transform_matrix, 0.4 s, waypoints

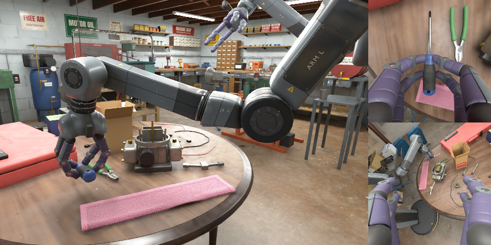R 628 -55 473, -10 80 -59, 90 -19 -40, 151, tips 22 -87 176, 22 87 176, -22 87 176, -22 -87 176. L 611 566 84, 24 1 -97, -9 -100 -3, 11, tips 22 14 174, 22 -17 174, -22 -22 175, -22 23 176. Camera -22 779 385, 70 -67 -27, -69 -73 2
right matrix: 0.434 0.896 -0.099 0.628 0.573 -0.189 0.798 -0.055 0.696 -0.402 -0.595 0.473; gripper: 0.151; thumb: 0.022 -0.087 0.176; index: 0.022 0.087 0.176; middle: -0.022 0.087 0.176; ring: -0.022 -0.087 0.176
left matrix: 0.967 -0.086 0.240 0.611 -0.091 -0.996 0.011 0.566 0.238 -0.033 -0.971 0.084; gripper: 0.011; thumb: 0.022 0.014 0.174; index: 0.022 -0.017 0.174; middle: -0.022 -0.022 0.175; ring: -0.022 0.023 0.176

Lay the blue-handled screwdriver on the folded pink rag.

right matrix: 0.433 0.896 -0.099 0.628 0.573 -0.189 0.797 -0.055 0.696 -0.402 -0.595 0.473
left matrix: 0.820 -0.540 0.192 0.577 -0.550 -0.835 -0.001 0.583 0.161 -0.105 -0.981 0.088; gripper: 0.000; thumb: 0.022 0.000 0.168; index: 0.022 0.007 0.163; middle: -0.022 0.009 0.162; ring: -0.022 -0.010 0.161
